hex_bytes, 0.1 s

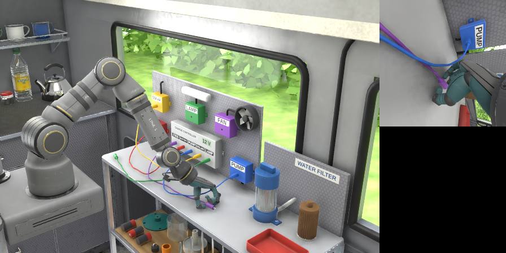R 56 747 1179, 22 88 -41, 88 0 47, 14, tips 14 21 90, 14 58 91, 5 36 62. Base. Camera 747, 0 37 93, 100 1 0

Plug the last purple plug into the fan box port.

800800800800800800E1080D83480D7FF7CD80C800800800800800800
